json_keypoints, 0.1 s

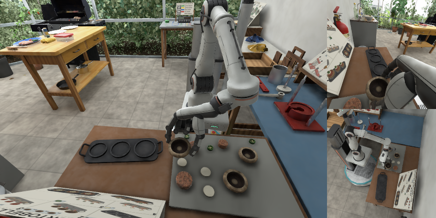R 519 -52 103, 44 -16 -89, -35 -94 0, 54, tips 22 15 177, 21 117 178, 9 63 89, -14 60 80, -31 59 72. Camera 890 -6 580, -75 -22 -63, -25 97 -3
{"arm": {"points": [466.7, -32.7, 209.6, 531.9, -17.4, 103.4, 505.9, -86.6, 103.2], "thumb": [21.7, 15.2, 176.7], "index": [20.9, 117.4, 178.5], "middle": [9.1, 63.4, 89.4], "ring": [-14.1, 60.1, 79.8], "little": [-31.1, 59.3, 72.1]}}

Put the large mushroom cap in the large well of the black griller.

{"arm": {"points": [461.5, -79.7, 207.1, 524.4, -81.4, 100.8, 496.4, -133.3, 101.4], "thumb": [21.8, 24.1, 176.6], "index": [21.6, 108.2, 178.3], "middle": [9.2, 63.0, 89.6], "ring": [-14.1, 59.7, 79.8], "little": [-30.5, 59.3, 71.9]}}
